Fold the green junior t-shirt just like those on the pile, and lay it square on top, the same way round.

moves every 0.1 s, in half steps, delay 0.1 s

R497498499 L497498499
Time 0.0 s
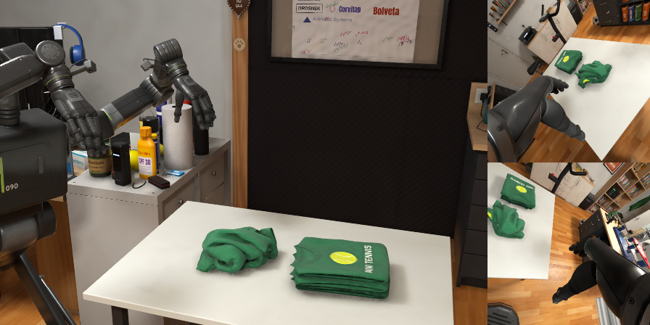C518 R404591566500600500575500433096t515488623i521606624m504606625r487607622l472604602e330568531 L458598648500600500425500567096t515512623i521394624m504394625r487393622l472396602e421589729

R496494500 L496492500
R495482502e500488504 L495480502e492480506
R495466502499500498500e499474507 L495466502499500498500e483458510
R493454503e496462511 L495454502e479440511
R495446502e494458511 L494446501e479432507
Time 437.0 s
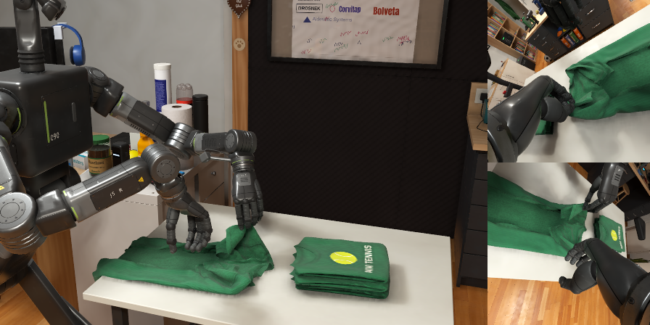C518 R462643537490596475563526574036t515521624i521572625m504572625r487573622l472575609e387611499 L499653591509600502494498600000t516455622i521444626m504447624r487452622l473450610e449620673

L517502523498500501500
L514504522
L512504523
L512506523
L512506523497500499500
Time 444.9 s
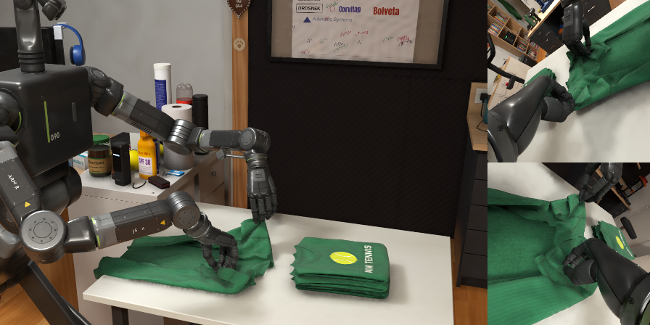C518 R482673563504600496576500565000t517546621i522558626m504554624r487552622l472554609e391628518 L508657608509600500494500600000t516455622i521443626m504447624r487452622l473450610e448619681

R500492500
R501482497
R503472497500498500500m501495498
R504470494
R505472491500496500500l501499500
R502474490
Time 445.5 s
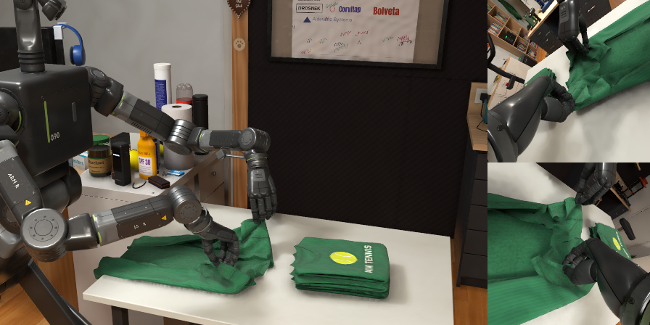C518 R483668562504600496575500566000t518546621i523558626m504553624r487551622l472554609e393626517 L508657608509600500494500600000t516455622i521443626m504447624r487452622l473450610e448619681

R504474489
R504472489500498500500
R503474488500496500500
R502474486500494500500
R504474483
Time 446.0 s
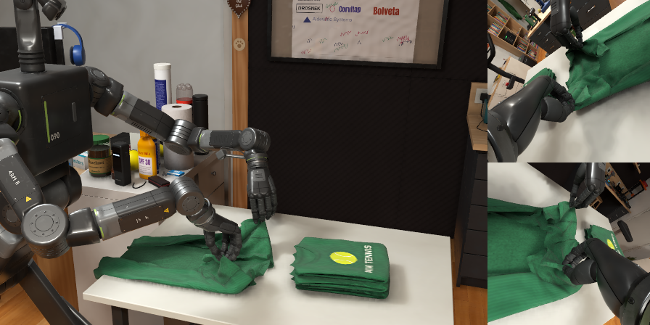C518 R484662559503600496573500568000t518546621i523558626m504553624r487551622l473553609e394623516 L508657608509600500494500600000t516455622i521443626m504447624r487452622l473450610e448619681

R503474477500496500500
R501474473500494500500
R501474471500494500500
R501476471500494500500
R500478470500494500500
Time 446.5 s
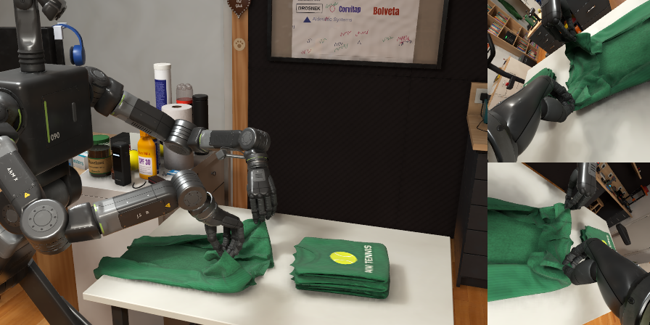C518 R485656553504600496570500572000t518546621i523558626m504553624r487551622l473553609e395620513 L508657608509600500494500600000t516455622i521443626m504447624r487452622l473450610e448619681

R500480470499494498500
R497486469500494500500
R497492469500494500500
R496494471
R496496471500496500500
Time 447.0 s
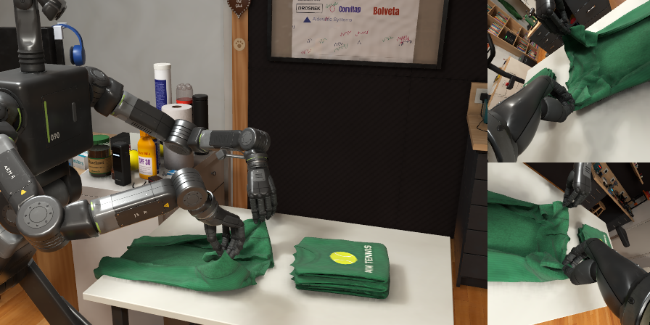C518 R485652545504600496566500575000t518546621i523558626m504553624r487551622l473553609e395617510 L508657608509600500494500600000t516455622i521443626m504447624r487452622l473450610e448619681

R496496471
R496496471500496500500
R494496472
R494496472500498500500
R494498472500496500500
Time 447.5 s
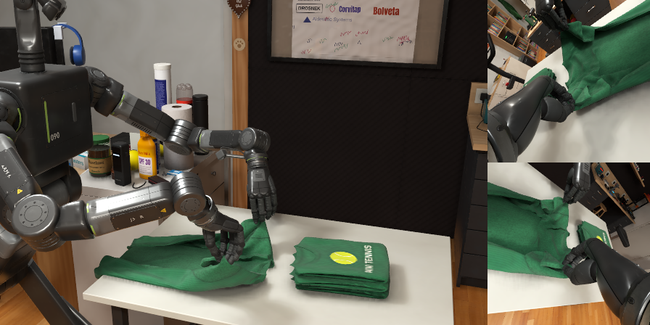C518 R484651537504600497563500577000t518546621i523558626m504553624r487551622l473553609e394615508 L508657608509600500494500600000t516455622i521443626m504447624r487452622l473450610e448619681

R494498472
R492498473500498500500
R492496473500498500500
R492498473500496500500
R494498481
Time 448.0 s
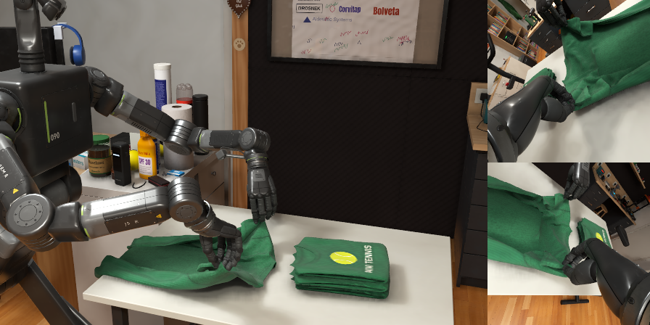C518 R483651529504600497561500579000t518546621i523558626m504553624r487552622l473553609e393614506 L508657608509600500494500600000t516455622i521443626m504447624r487452622l473450610e448619681

R496498491
hold
hold
hold
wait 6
R504496514498504501500
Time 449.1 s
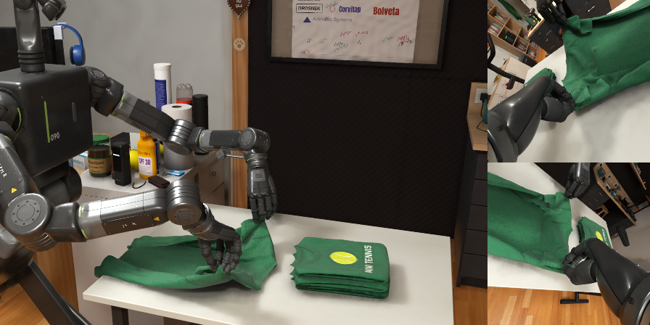C518 R483651527504600497561500580000t518546621i523558626m504553624r487552622l473553609e393613506 L508657608509600500494500600000t516455622i521443626m504447624r487452622l473450610e448619681

R509494525496508502500
R512492532495510502500
R512494532495510504500
R513494529495510504500
R513496529495510504500
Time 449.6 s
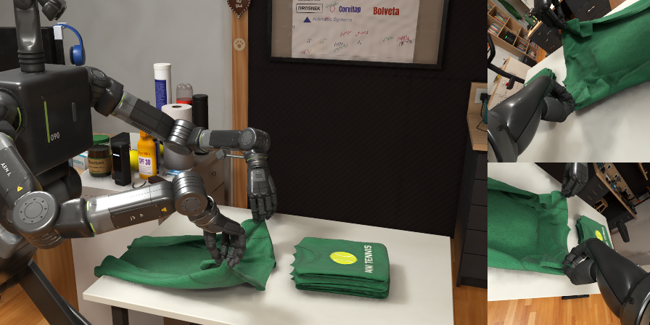C518 R486651534501600493567505574000t518546621i523558626m504553624r487552622l473553609e396613509 L508657608509600501494500600000t516455622i521443626m504447624r487452622l473450610e448619681

R511496530495510502500e518492512
R512496532496510502500
R512496532495510504500
R512498532495512504500
R513500529495512504500
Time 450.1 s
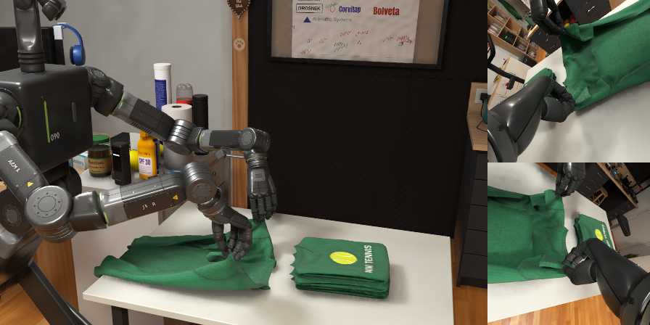C518 R489650541497599489572510568000t518546621i523558626m504553624r487552622l473553609e400612512 L508657608509600501494500600000t516455622i521443626m504447624r487452622l473450610e448619681

R513502529495514504500
R513504529496514506500
R511506530496514506500
R513508529497514503500
R512510527497514503500
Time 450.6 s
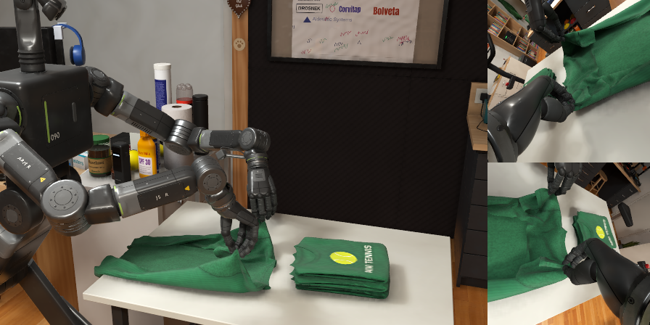C518 R493652550490599486581516557000t518546621i523558626m504553624r487552622l473553609e406611519 L508657608509600500494500600000t516455622i521443626m504447624r487452622l473450610e448619681

R511512526495514504500
R509512526495512504500
R509514526495512504500
R510514524496512506500
R510514522498512505500
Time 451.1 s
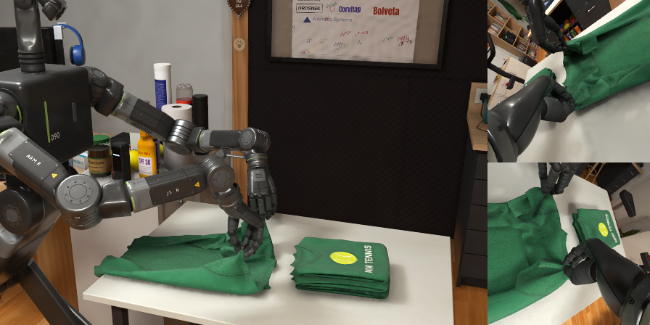C518 R496656556484597485585522548000t518546621i523558626m504553624r487552622l473553609e410611525 L508657608509600500494500600000t516455622i521443626m504447624r487452622l473450610e448619681

R509516520497512503500
R506520519497510503500
R507522516499510503500
R507524516499510503500
R506524515497508503500
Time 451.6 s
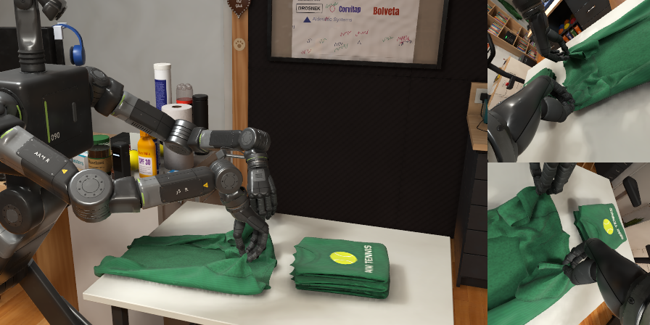C518 R499661561478596485589526538000t518547621i523558626m504553624r487552622l473553609e414610533 L508657608509600500494500600000t516455622i521443626m504447624r487452622l473450610e448619681

R505524517497508503500
R506524513499508503500
R501514508
R499504503500502500500
R497498499 L497496499
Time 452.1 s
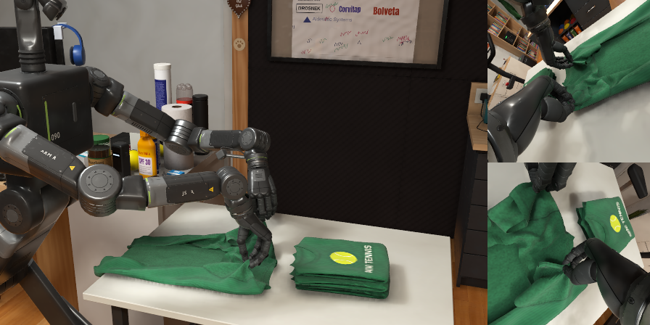C518 R500667565475596485590529533000t518547621i523558626m504553624r487552622l473553609e417610540 L508657608508600500494500600000t516455622i521443626m504447624r487452622l473450610e448619681

hold
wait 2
R497502499
R496508500
R494512501
R495512502
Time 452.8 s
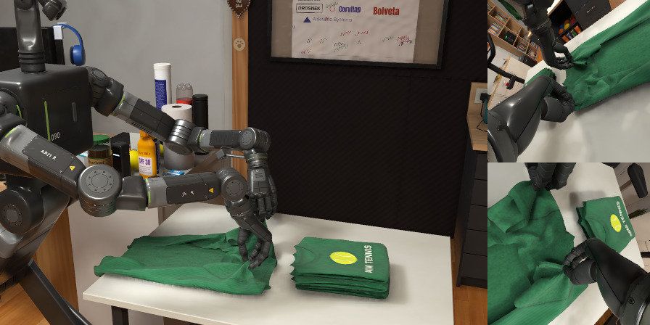C518 R500668565475596485590529532000t518547621i523558626m504553624r487552622l473553609e416610540 L508657608508600500494500600000t516455622i521443626m504447624r487452622l473450610e448619682

R496512502
R496510500
Rt500514494i498486495m500497499r500501500l500502500
R497500499t498500500i498494498m500502500r500505500l499506500
Rt497490503i498499500m500505502r500507500l499507500
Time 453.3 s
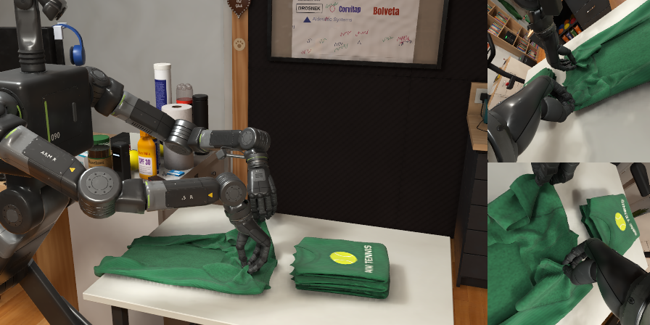C518 R500671565475596485590529532000t518546621i523558626m504553624r487552622l473554609e416612541 L508657608508600500494500600000t516455622i521443626m504447624r487452622l473450610e448619682

R498496501t497488503i499500499m500505501l500506500
Rt498489502m500504501
Ri500502500m500503500r500502500l500502500
Ri500503500r500503500l500503500
R499496498t500498500i500503500m500503500r500504500l500503500
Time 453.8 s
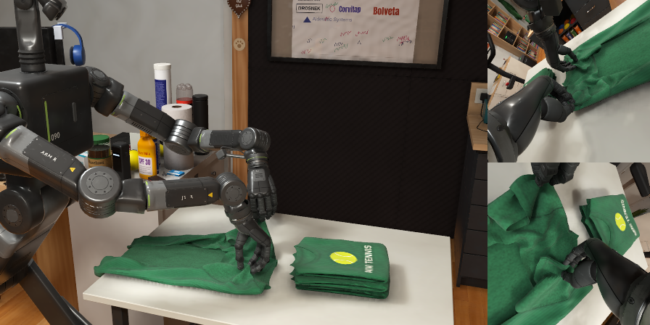C518 R500671565475596485590529532011t514533624i521559625m504560625r487559622l472561609e416611541 L508657608508600500494500600000t516455622i521443626m504447624r487452622l473450610e448619682

Rt501497500i500504500m500503500r500504500l500504500
hold
Rt500499500
Rt500498500i500503500m500503500r500503500l500503500
R497496499t500498500
Rt500497500m500503500
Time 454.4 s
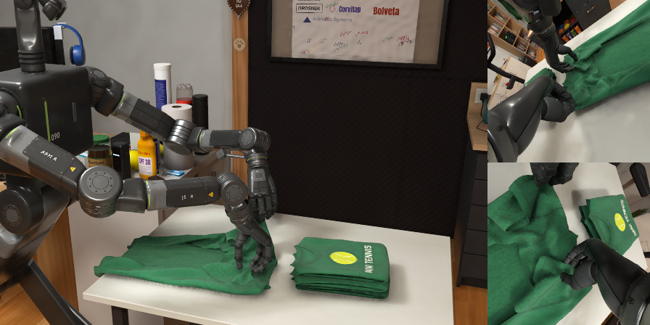C518 R500671565475596485590529532020t515530624i521564625m504564625r487565622l472567609e416611541 L508657608508600500494500600000t516455622i521443626m504447624r487452622l473450610e448619682

Rt500497500i500502500m500503500r500502500l500502500
R497496499i500502500
hold
Rt500497500i500503500m500502500r500502500l500503500
hold
R497494499t500497500i500503500m500503500r500503500l500503500
R497478499m500502500
R497462497t500497500i500502500m500502500r500503500l500502500
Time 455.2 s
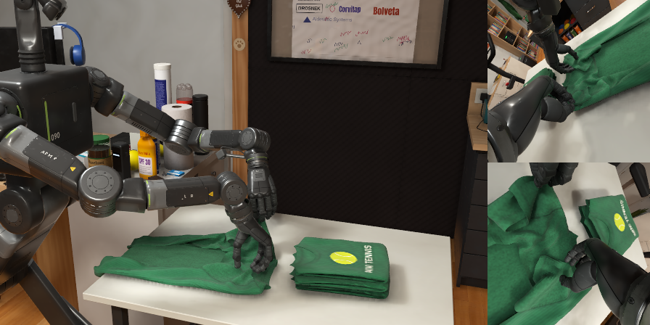C518 R500670565475596485590529532031t515524624i521570625m504570625r487570622l472573609e416611541 L508657608508600500494500600000t516455622i521443626m504447624r487452622l473450610e448619682

R494456496t500498500
R491456495t500498500i500502500m500502500l500502500
R489460494502494499500
R486462493501488497500r500501500e497490473
R482466488501482497500
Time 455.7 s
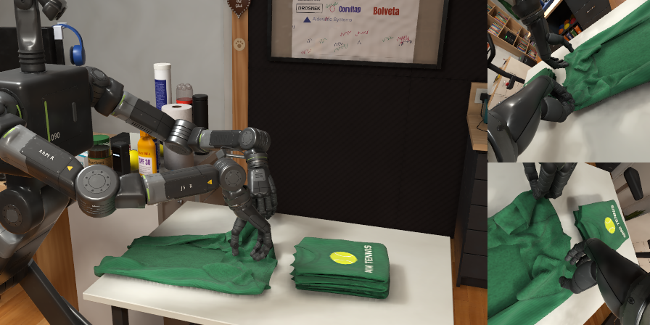C518 R499660564476596485589528535037t515521624i521573625m504573625r487573622l472575609e416609535 L508657608508600500494500600000t516455622i521443626m504447624r487452622l473450610e448619682

R480466485503480497500t500499500l501501500
R474470481503480497500
R471470478503480497500i500501500m500501500r500501500l500501500
R467472475503480497500
R466476473503482497500t500499500
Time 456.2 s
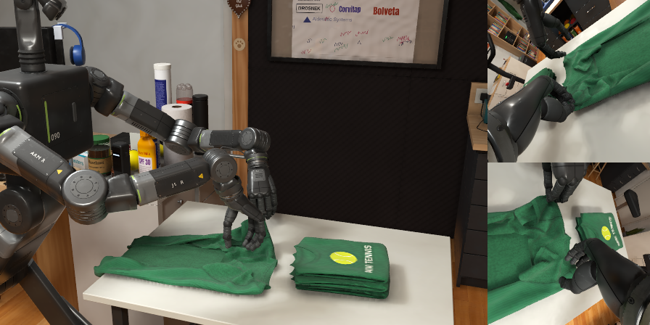C518 R494653560482597483583525549038t515521624i521573625m504573625r487574622l473576609e412609527 L508657608508600500494500600000t516455622i521443626m504447624r487452622l473450610e448619682

R466482473503482497500
R465486474502484499500m500501500l500501500
R464490472502484499500
R466494473502486499500
R479496483502490499500
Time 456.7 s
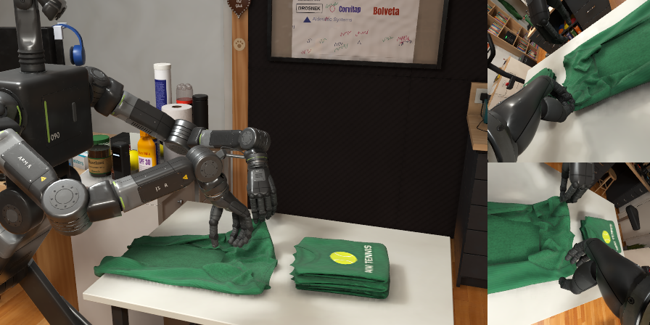C518 R486649553487597482575522562039t514520624i521574625m504574625r487574622l472577609e405611517 L508657608508600500494500600000t516455622i521443626m504447624r487452622l473450610e448619682

R490496493
hold
hold
hold
R492498517501496497500t501499500i500501500r500501500
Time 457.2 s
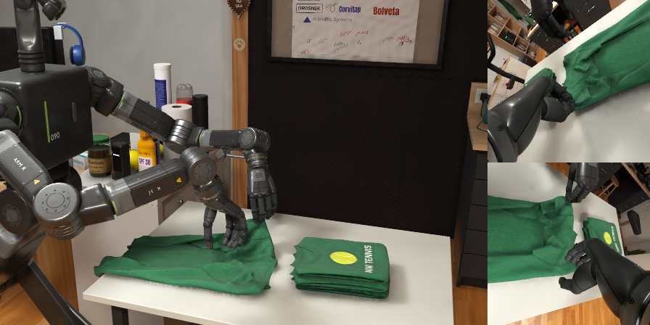C518 R483648551488598482572521566040t514520624i521574625m504575625r487574622l472577609e403611514 L508657608508600500494500600000t516455622i521443626m504447624r487452622l473450610e448619681

R486498532503490497500
R484500538505486498500
R485498540505486498500t500499500m500501500l500501500
R485498540505486496500
R484500542507484495500i500501500r500501500
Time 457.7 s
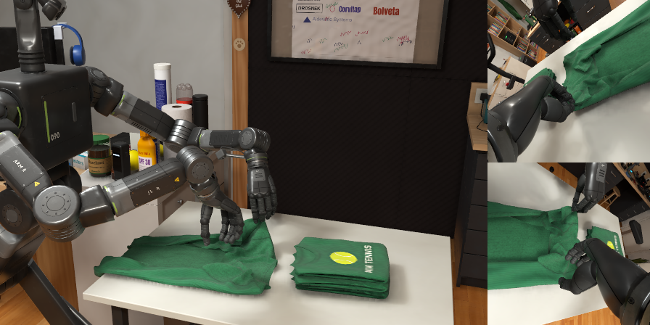C518 R481649558492598484567517572041t515519624i521575625m504575625r487575622l472577609e402614515 L508657608509600500495500600000t516455622i521443626m504447624r487452622l473450610e448619681

R484500542507484497500
R484500542505486498500t500499500l500501500
R484500542505484496500
R485502541507484495500i500501500m500501500r500501500
R486502543507482497500
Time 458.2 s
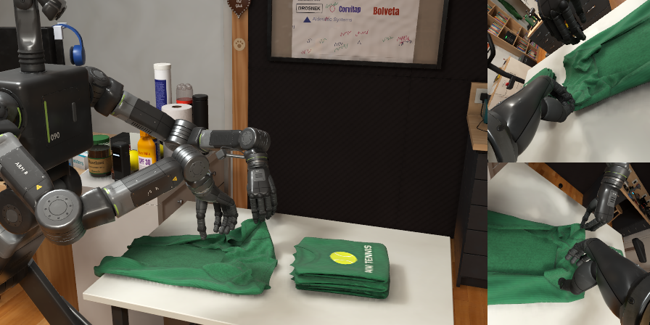C518 R477649571498599489555511583043t515518624i521576625m504576625r487576622l472578609e402617518 L508657608509600500494500600000t516455622i521443626m504447624r487452622l473450610e448619681

R485502546507482497500t500499500l500501500
R485502546507482495500
R487502545507482495500t500499500i500501500m500501500r500501500
R489502544507482497500
R489504544507482497500
